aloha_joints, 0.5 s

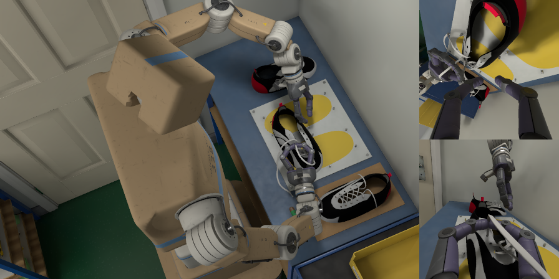R joints 29 7 -61 33 -25 57 92, 389 24 96, 27 96 6, 95 -27 12, 0, tips 0 -8 131, 0 5 131. L joints 70 24 -93 68 -47 11 -4, 460 87 118, 5 -57 -82, 73 58 -35, 20, tips 0 19 146, 0 -18 147. Torso joints 620. Base. Camera 51 -580 1660, 5 43 -90, 92 -37 -12
[1.230, 0.411, -1.625, 1.189, -0.817, 0.188, -0.065, 0.16, 0.000, 0.019, 0.146, 0.000, -0.018, 0.147, 0.512, 0.123, -1.068, 0.578, -0.439, 0.989, 1.609, 0.00, 0.000, -0.008, 0.131, 0.000, 0.005, 0.131, 0.620, 0.000, 0.000, 0.000]

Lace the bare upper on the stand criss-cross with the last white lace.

[1.230, 0.410, -1.625, 1.189, -0.818, 0.189, -0.065, 0.16, 0.000, 0.019, 0.146, 0.000, -0.019, 0.147, 0.523, 0.133, -1.184, 0.588, -0.314, 0.975, 1.385, 0.00, 0.000, -0.002, 0.126, 0.000, -0.005, 0.125, 0.620, 0.000, 0.000, 0.000]
